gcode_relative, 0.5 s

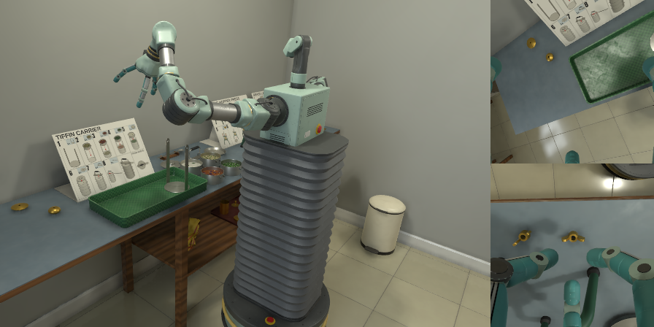R 361 -386 872, -1 0 -100, 55 84 -1, 33, tips 0 -25 147, 22 13 147, -21 12 146. L 424 498 1261, 47 14 -87, 3 -99 -14, 142, tips 0 82 147, 71 -41 147, -71 -41 147. Base. Camera -668 1412 1564, 51 -78 -38, -82 -57 7

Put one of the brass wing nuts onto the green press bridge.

T1 G91 G1 X-0.1 Y-0.3 Z-0.1 A0.4 B0.0 C0.1 S33.7
